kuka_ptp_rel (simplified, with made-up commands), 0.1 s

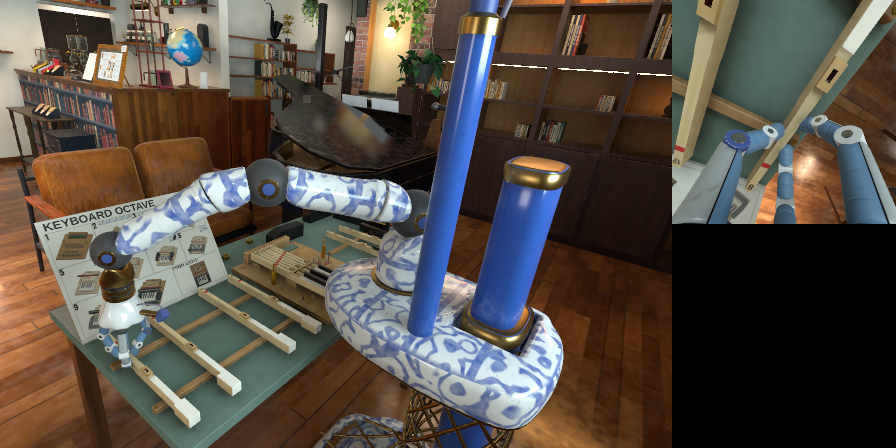R joints -51 72 1 50 -2 59 -38, 446 493 37, 0 0 -100, -1 100 0, 23, tips 0 -7 146, 21 14 147, -21 14 146. Torso joints 574. Base. Camera -282 758 650, 55 -74 -38, -78 -62 8

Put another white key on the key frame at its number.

PTP_REL {A1 0.00, A2 -0.39, A3 0.00, A4 0.19, A5 0.00, A6 0.19, A7 0.01}
GRIP(7.9)
